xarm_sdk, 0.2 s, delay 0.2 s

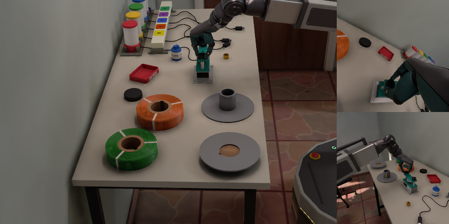R 698 53 110, -1 0 -100, 85 -52 -1, 4, tips 18 28 122, 16 63 122, 7 32 72, -8 28 66, -16 31 57. Base. Camera 756 1606 954, 4 -82 -57, -100 0 -6
arm.set_servo_cartesian([697.8, 53.4, 110.3, -179.5, 0.1, 58.5])
arm.set_gripper_position(41)
arm.move_thumb(18.4, 28.1, 121.6)
arm.move_index(15.8, 63.5, 122.3)
arm.move_middle(6.7, 31.7, 72.5)
arm.move_ring(-8.1, 28.5, 66.0)
arm.move_little(-16.3, 30.8, 56.8)
base.move(0.0, 0.0, 0.0)

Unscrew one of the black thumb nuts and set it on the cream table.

arm.set_servo_cartesian([698.6, 52.9, 110.5, -179.8, -0.1, 110.5])
arm.set_gripper_position(0)
arm.move_thumb(17.0, 49.4, 113.7)
arm.move_index(18.9, 47.2, 117.8)
arm.move_middle(6.7, 31.7, 71.3)
arm.move_ring(-8.3, 28.4, 64.4)
arm.move_little(-15.7, 31.0, 57.1)
base.move(0.1, 0.0, 0.0)
